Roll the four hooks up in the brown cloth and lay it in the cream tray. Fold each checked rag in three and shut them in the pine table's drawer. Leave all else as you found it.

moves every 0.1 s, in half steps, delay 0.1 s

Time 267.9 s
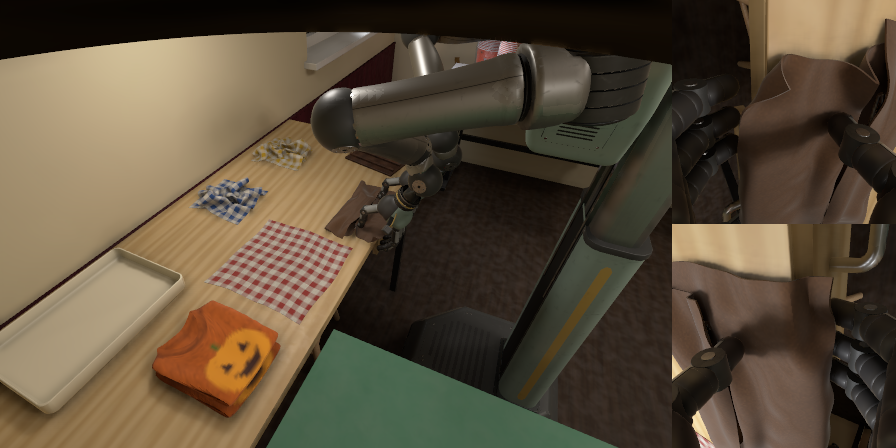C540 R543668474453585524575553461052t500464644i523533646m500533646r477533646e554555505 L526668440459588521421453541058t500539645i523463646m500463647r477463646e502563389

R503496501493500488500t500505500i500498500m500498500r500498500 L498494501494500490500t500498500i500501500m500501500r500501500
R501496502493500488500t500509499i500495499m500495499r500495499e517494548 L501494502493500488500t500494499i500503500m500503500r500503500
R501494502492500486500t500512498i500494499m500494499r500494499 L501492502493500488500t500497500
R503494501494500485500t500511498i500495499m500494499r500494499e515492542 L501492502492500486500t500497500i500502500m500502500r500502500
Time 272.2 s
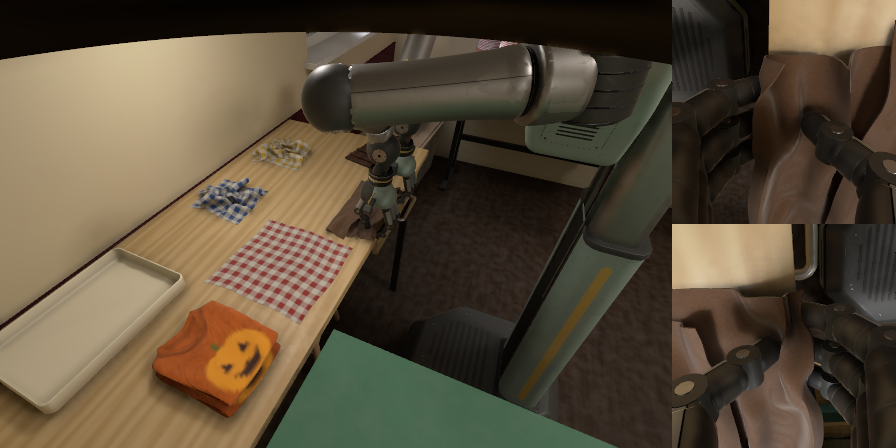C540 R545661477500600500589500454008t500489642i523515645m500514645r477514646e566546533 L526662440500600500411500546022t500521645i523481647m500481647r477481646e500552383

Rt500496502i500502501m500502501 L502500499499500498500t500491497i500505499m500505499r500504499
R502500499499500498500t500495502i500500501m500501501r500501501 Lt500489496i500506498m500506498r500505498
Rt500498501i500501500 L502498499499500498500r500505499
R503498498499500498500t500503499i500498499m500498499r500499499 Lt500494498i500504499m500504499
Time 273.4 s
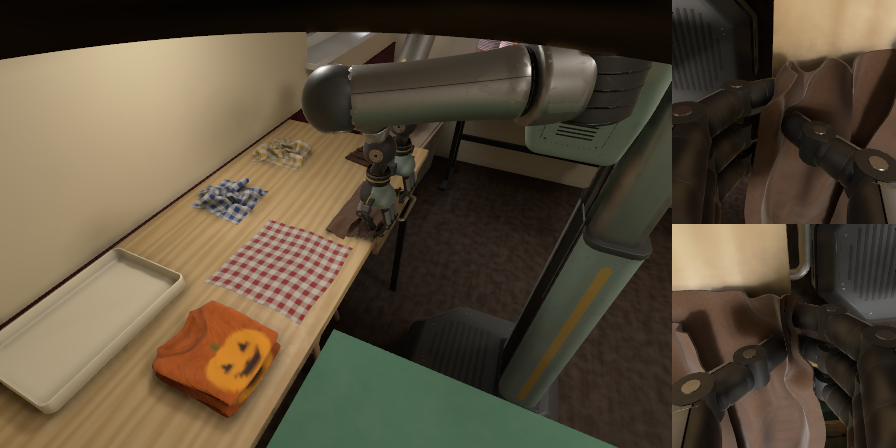C540 R546661477504600498589496455000t500494642i523510645m500511645r477510645e566546533 L527662439504600498411504546000t500507641i523490645m500490645r477490645e500552383

R502500499 L503498501499500498500t500497499i500502500r500502500
R502498499499500498500r500499500 L504498500499500498500t500497499i500502500m500504499r500502500
R503498501t500503499r500498500 L504500500499500498500t500497499i500502500m500505499r500502500
R503498501499500498500i500499500 L502500499499500498500t500496499i500502500
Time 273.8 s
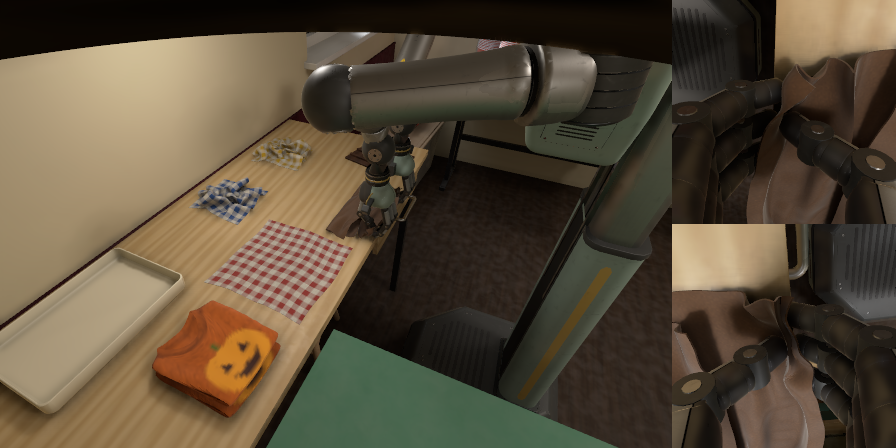C540 R546661477505600497589494455000t500494642i523509645m500512646r477509645e566547533 L527662439505600497411506546000t500506642i523492645m500490646r477492645e500553384

Rt500504499 Lr500502500
Rm500495499 L502498499i500502500m500505498
Ri500499500 Lt500496499m500506498r500502500
Rr500499500 Li500502500
Rt500505498i500499500m500494498 Lm500507498
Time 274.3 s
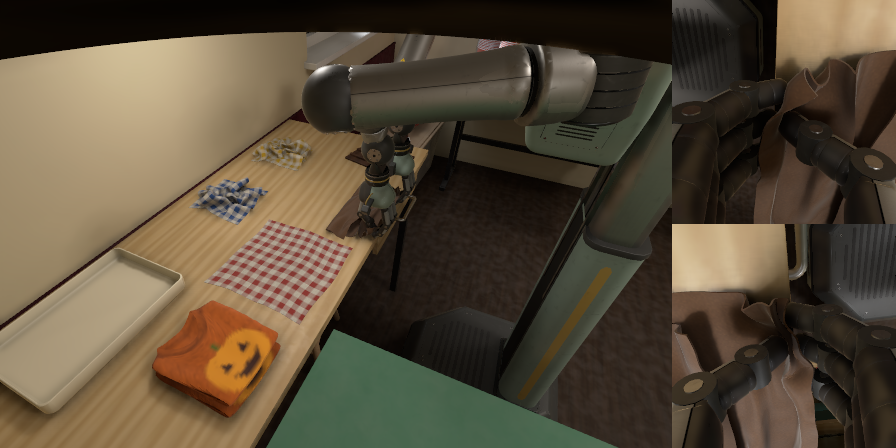C540 R546661477506600497589493455000t500494642i523508645m500512646r477508645e567547533 L527663439506600497411507546000t500505642i523495645m500489647r477494645e500553384

Ri500499500 Lt500495498r500502499
R502500499r500498500 Li500501500
Ri500499500
Li500501500m500508497r500501500
R502500499m500493498
hold
Ri500499500 Lt500494498
hold
Lr500501500
Li500501500
Rt500506498 Lm500509497
hold
Lr500501500
Ri500499500 Li500501500
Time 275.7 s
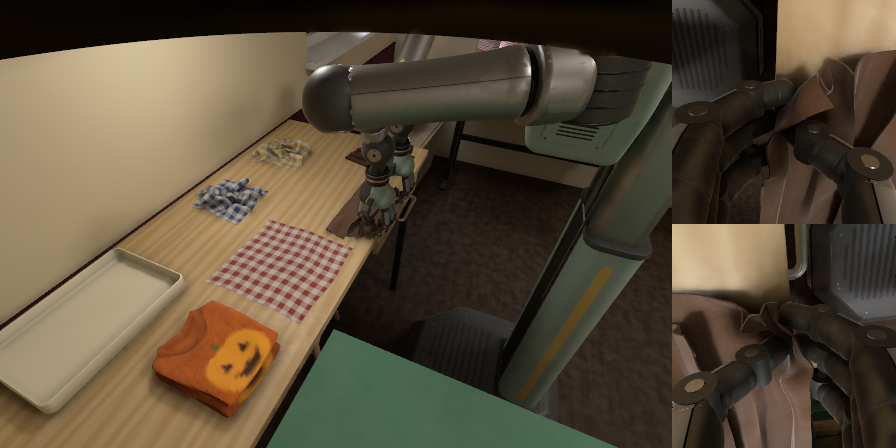C540 R546662476506600497589493455000t500494643i523506645m500512647r477506645e566547533 L527663439506600497411507546000t500505643i523497645m500489647r477497645e500553384

R502496499m500492497r500498499 L502494499t500494497
R502490499 L503488498501500502500
R502484499501500502500 L504482500502500503500
R503480501502500503500 L506478499
R502480499502500503500e495480496 L503476498501500502500
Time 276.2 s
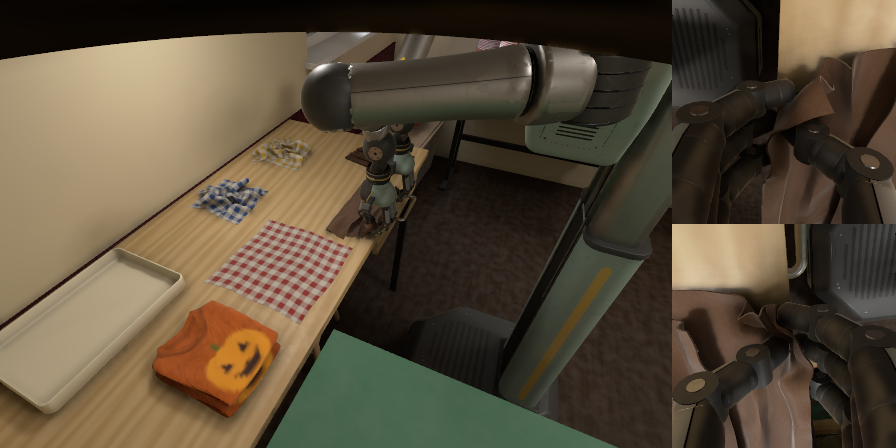C540 R546660476505600497589494455000t500494643i523505645m500512647r477505645e566546533 L527660439505600497411506546000t500505643i523498645m500489648r477497645e499551383

R500480500502500503500e498482497 L503474498502500503500e498478501
R498480501 L502476499e499478503
R498480501501502502500t500506497 L499476503502500503500
R497480502502502503500 L497476502
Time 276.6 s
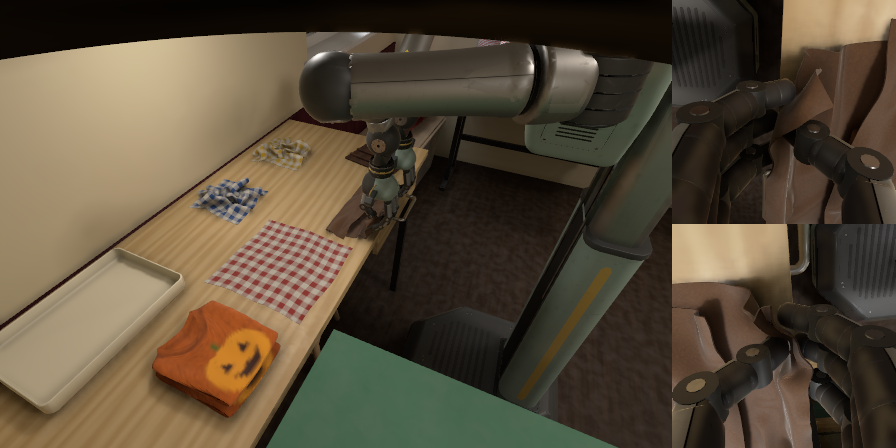C540 R545656477503600498589497455000t500495643i523505645m500512647r477505644e566542533 L527655439503600499411503546000t500505643i523498645m500489648r477497645e499547382

R493478504502500503500 L493474504499500503500
R491480505 L491476505500500504500
R491484505501500502500 L491480505
R488486507 L488484507501500502500
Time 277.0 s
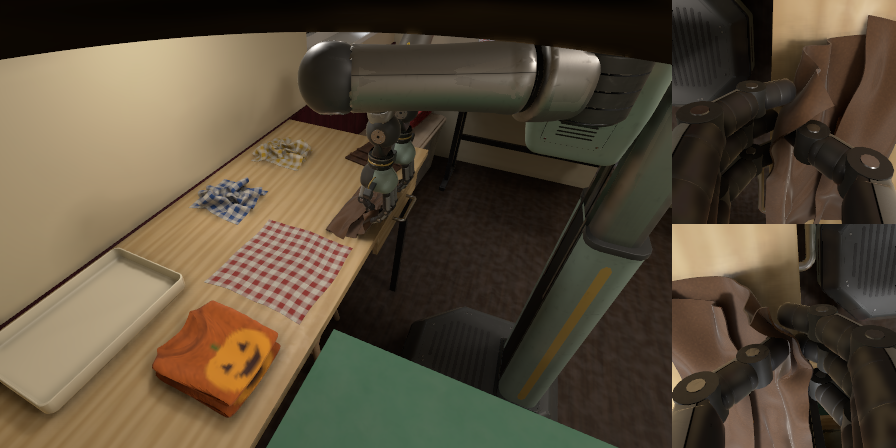C540 R544652478501600499589499454000t500495643i523505645m500512647r477505644e567539534 L526650440501600499411501546000t500505643i523498645m500489648r477497645e499544382

R485486506501500502500 L483484507
R482488506 L482486508
R481490507 L478488510
R481492507 L478490510
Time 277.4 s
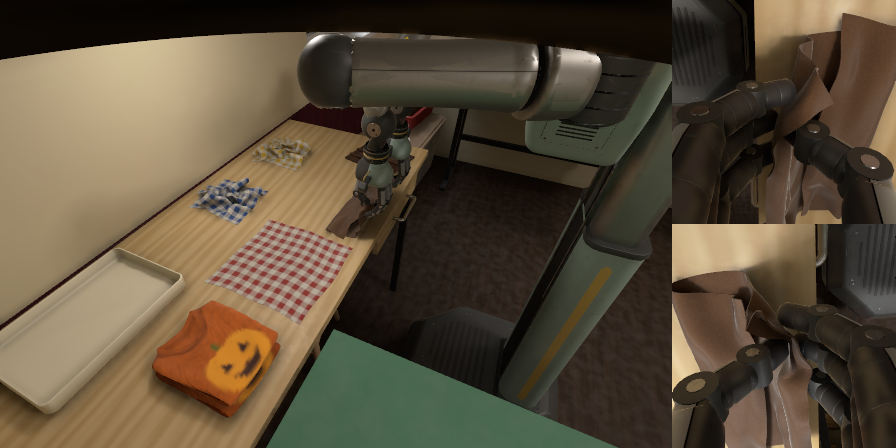C540 R540649479500600500589500454000t500495643i523505645m500512647r477505644e567537534 L522647442500600500411500546000t500505643i523498645m500489648r477497645e499542382

R479492508 L477492511
R482492508 L480492509
R485492506 L482492508
R490494503 L490494506
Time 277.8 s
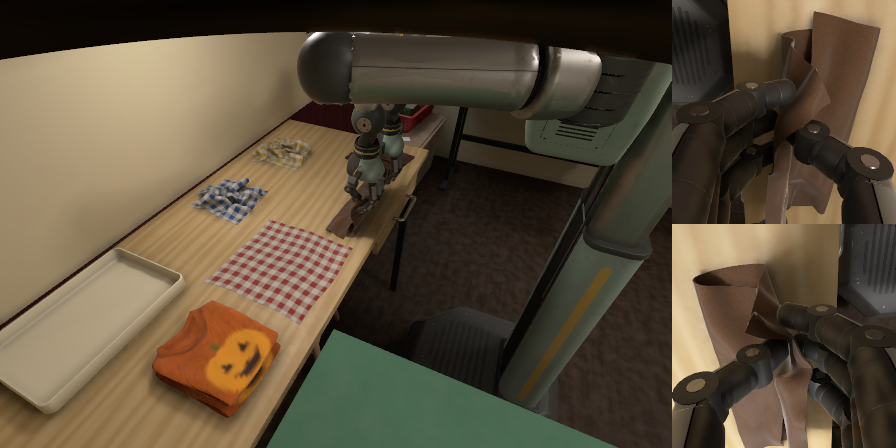C540 R535647481500600500589500454000t500495643i523505645m500512647r477505644e567536534 L517646444500600500411500546000t500505643i523498645m500489648r477497645e499541382

L497496502
hold
hold
hold
R501500502 L500500500
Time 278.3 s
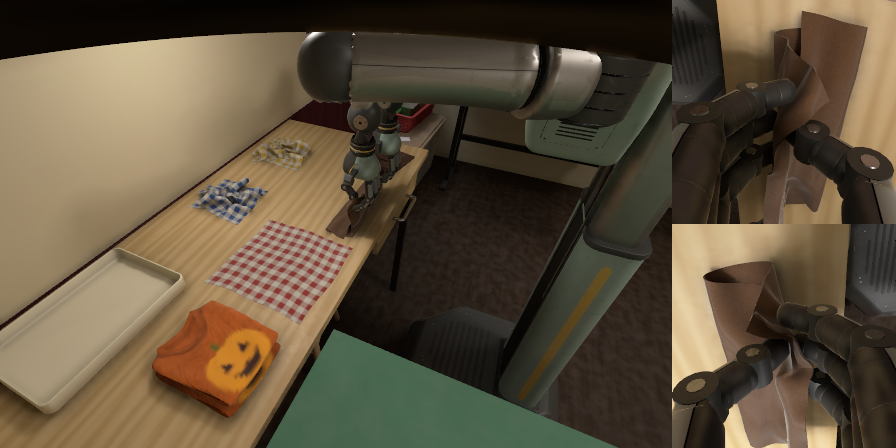C540 R534647481500600500589500454000t500495643i523505645m500512647r477505644e567536534 L515645445500600500411500546000t500505643i523498645m500489648r477497645e499540382

R495500503499500498500 L495500503499500498500
R490502506497500495500 L488502507497500495500
R485502506497500495500 L481504511497500495500
R482504508497500495500 L477506511497500495500
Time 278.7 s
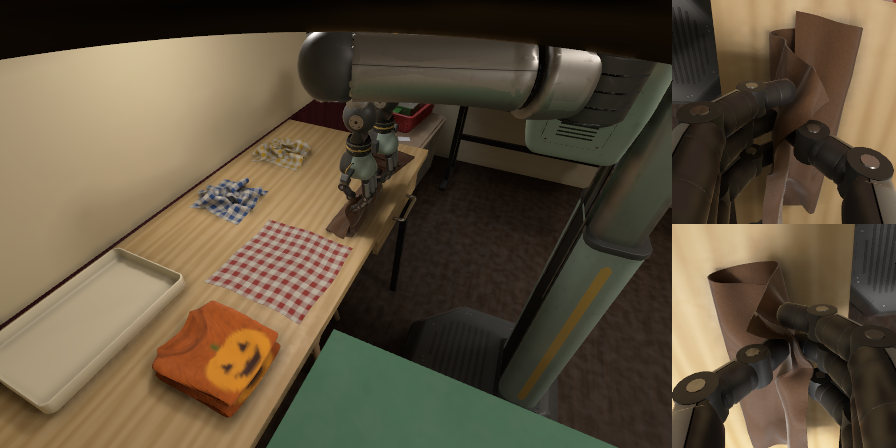C540 R532647482503600498589497454000t500495643i523505645m500512647r477505644e567536533 L512646446503600498411503546000t500505643i523498645m500489648r477497645e499541384

R481504507497500495500 L476506510496500493500
R482504508496500493500 L476506510496500493500
R482504508497500495500 L478506510497500495500
R482506508497500495500 L480506509499500494500
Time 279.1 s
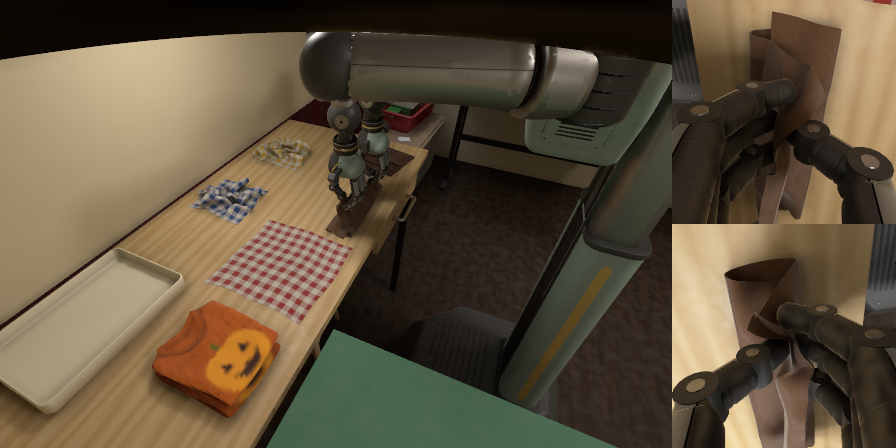C540 R527649484507600496589492454000t500495643i523505645m500512647r477505644e566537532 L507647448507600496411508546000t500505643i523498645m500489648r477497645e499541386

R483506507497500495500 L480508509499500494500
R483506507496500493500 L482512508497500495500
R483508507498500492500 L483514507497500495500
R483512507498500492500 L483514507496500493500
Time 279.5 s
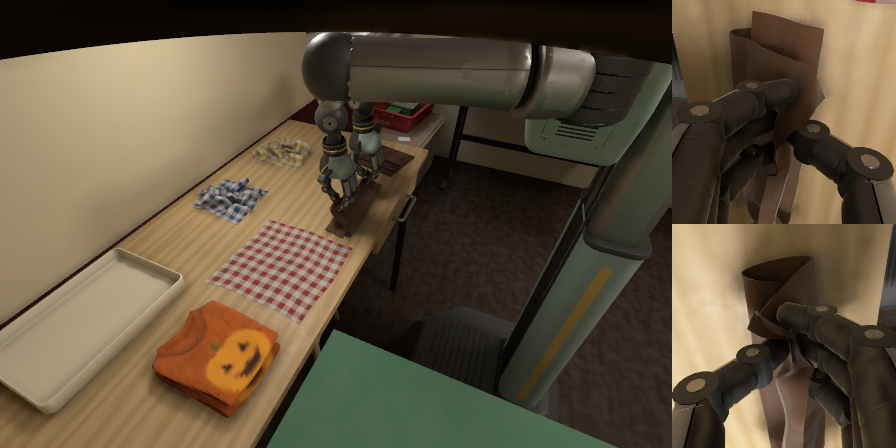C540 R523650486512599493588486454000t500495643i523505645m500512647r477505644e564539530 L503650451512599494412514545000t500505643i523498645m500489648r477497645e500543390

R487512505497500495500 L483516507496500493500
R488510507497500495500 L485516506496500493500
R490510506496500493500 L490514506496500493500
R491508505496500493500 L491510505497500495500
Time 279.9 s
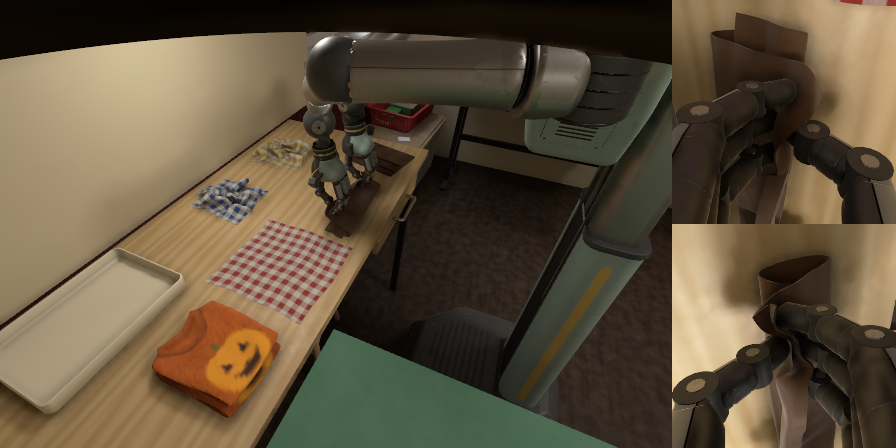C540 R520653487517598491587480455000t500495643i523505645m500512647r477505644e562542526 L499653452518598491413520545000t500505643i523498645m500489648r477497645e501546396

hold
L500500500
R502498499
R502498499 L502498499500500500500
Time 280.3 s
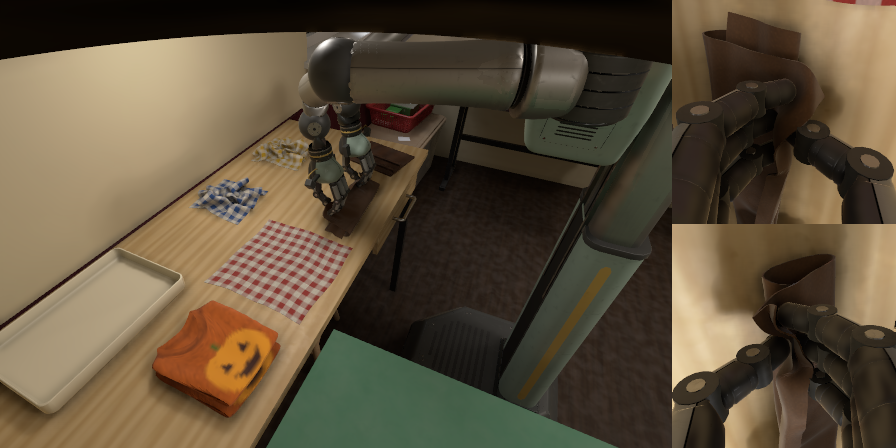C540 R519654488520597489587478455000t500495643i523505645m500512647r477505644e561543524 L498655453520598490413522545000t500505643i523498645m500489648r477497645e502547398

hold
hold
hold
hold
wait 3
